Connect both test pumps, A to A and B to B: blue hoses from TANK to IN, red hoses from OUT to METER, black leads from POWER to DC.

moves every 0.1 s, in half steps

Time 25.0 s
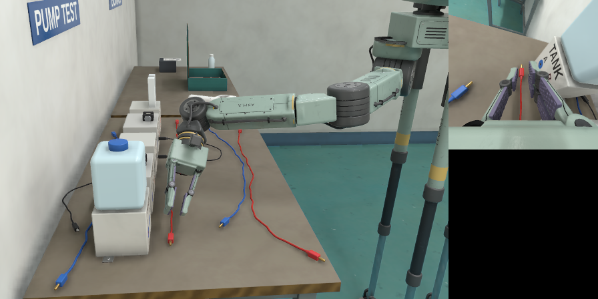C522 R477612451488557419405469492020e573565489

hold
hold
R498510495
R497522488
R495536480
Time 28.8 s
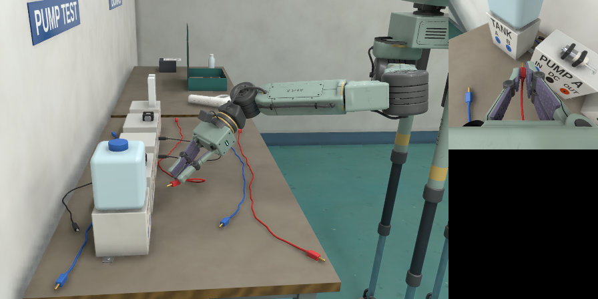C522 R477605477436559450432487572011e599555477

R504500547496538495500
R501500546494538496500e529478496
R502500548494540496500e525478497
R504500547494538496500
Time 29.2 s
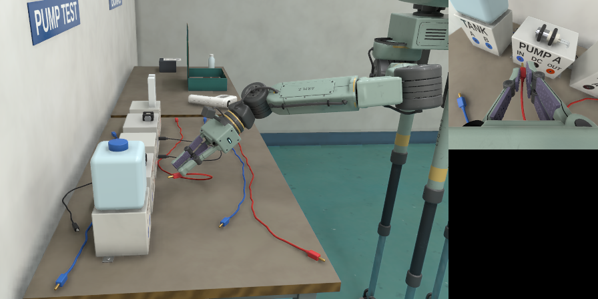C522 R477605487426559467454492588011e605551476

R504500547494538496500
R503504545494538496500
R499506547493538499500
R488518541493534499500e495490502
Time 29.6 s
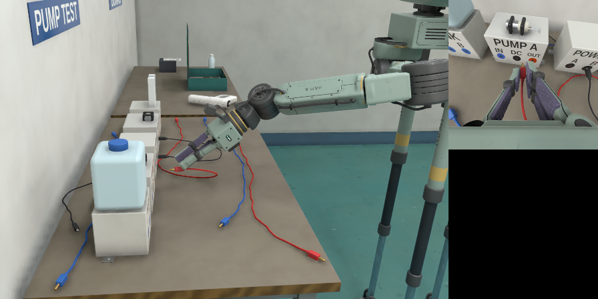C522 R478606497421559484479498598011e608549475

R478532534495530498500e480496505
R472538520497520499500e471512504
R475536507e475520503
R484520499e483518501
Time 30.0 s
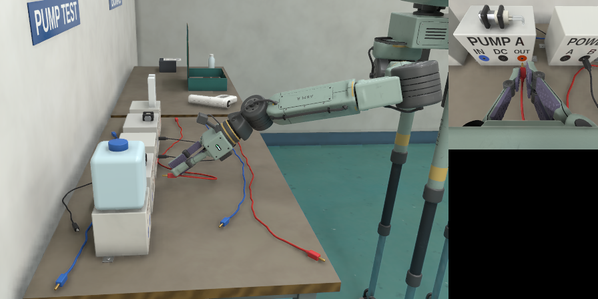C522 R472613500420559493491500600011e604550476

Re494508501
hold
hold
hold
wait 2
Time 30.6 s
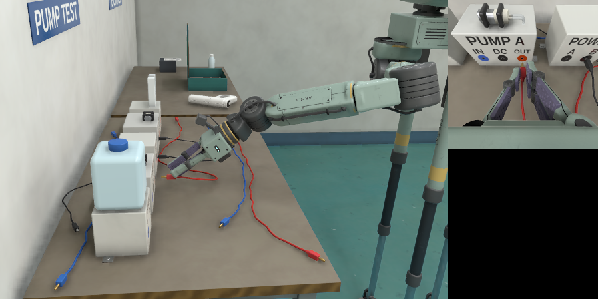C522 R472613500420559492490500600011e603551476

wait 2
R490506498
R481510498499502498500
R474510496
R475504498
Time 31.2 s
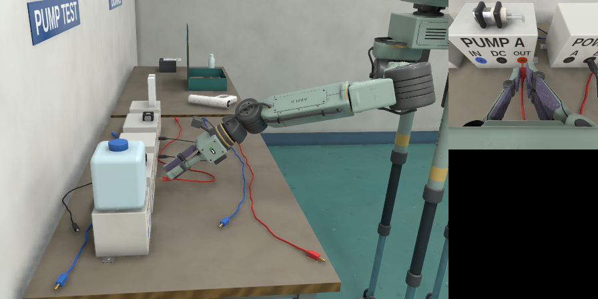C522 R469615499420560493491500600011e600551477

R477500497
R475500498499500503500
R471500498500502504500
R469502499499502507500
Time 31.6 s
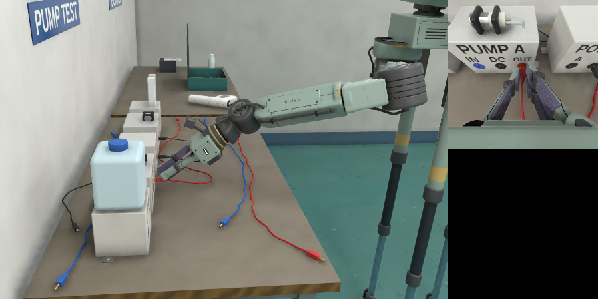C522 R465615499420560493491500600011e596552478

R471500498e482516504
Re490510502
hold
hold
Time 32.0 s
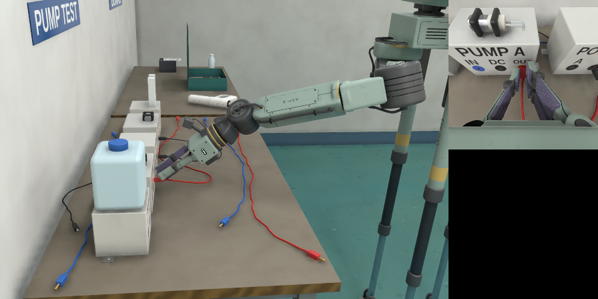C522 R464615499420559493492500600011e595551478

hold
hold
R491500500501500502500
R502500499500500500500
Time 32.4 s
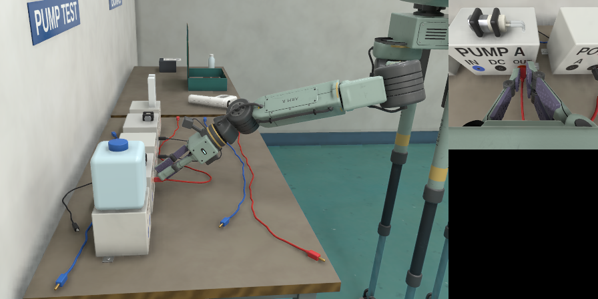C522 R464615499420560493492500600011e595551478

R504500500500500500500
hold
hold
R503500501500500500510
R503500501500500500509
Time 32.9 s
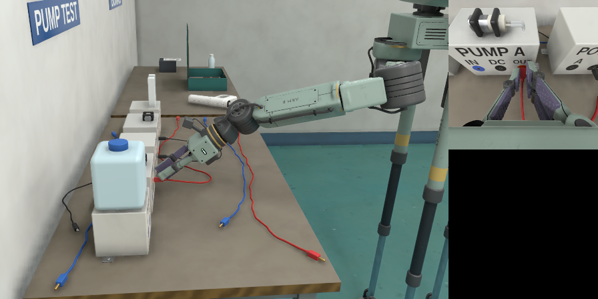C522 R464615499420559493492500600011e596551478

hold
hold
R502498499
R513488500
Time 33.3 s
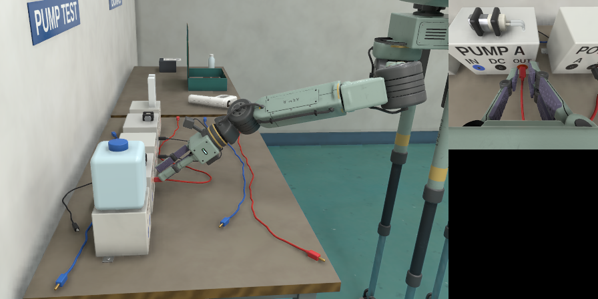C522 R465615499420559493492500600020e596551478

R529476500502498499500
R551466492504490500500
R569462482507480501500e562484487
R573470471509472500500e565490488
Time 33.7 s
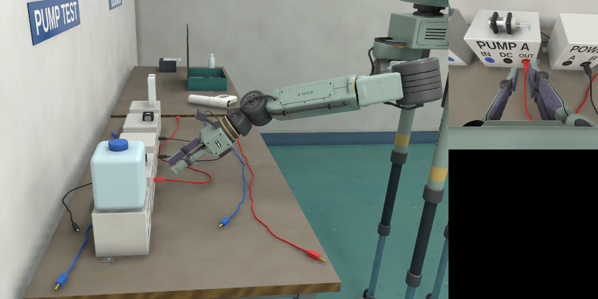C522 R475609497420560489484498599020e606548476

R563480465510466502500e552508489
R556494459510464502500e546518490
R552498459511464504500e538524491
R552500459511464504500e539522493
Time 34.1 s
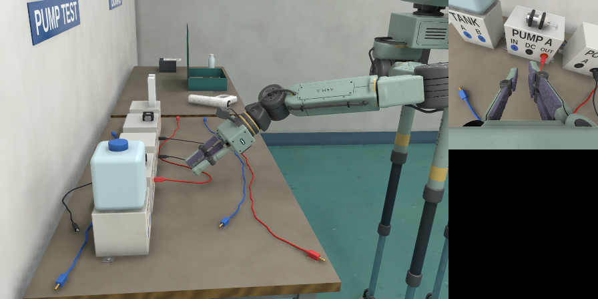C522 R487606489424560474461490592020e616550474

R552498459511462506500e535520495
R551500457510462507500
R550498460510464507500
R550500460510464507500
